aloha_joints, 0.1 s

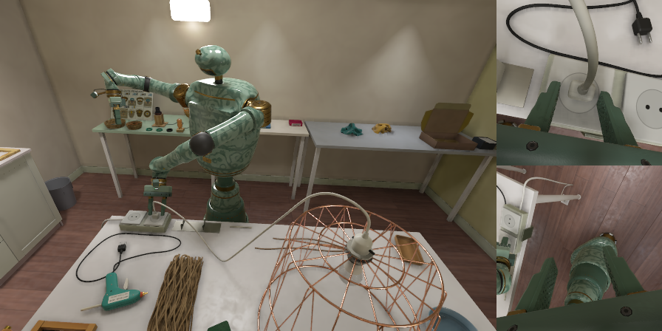R joints 57 93 -36 119 140 -108 86, 351 -406 360, 20 20 -96, -35 -90 -26, 54. L joints 84 -9 -125 74 -149 92 -75, 484 3 67, 49 33 -81, 54 -84 -1, 45. Torso joints 451. Base. Camera 924 775 794, -72 -48 -51, -57 82 3
[1.470, -0.159, -2.190, 1.298, -2.597, 1.607, -1.314, 0.41, 0.988, 1.623, -0.623, 2.078, 2.449, -1.891, 1.501, 0.49, 0.451, 0.000, 0.000, 0.000]

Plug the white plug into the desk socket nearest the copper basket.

[1.496, -0.165, -2.185, 1.334, -2.588, 1.633, -1.306, 0.41, 0.987, 1.625, -0.624, 2.079, 2.447, -1.888, 1.499, 0.49, 0.451, 0.000, 0.000, 0.000]
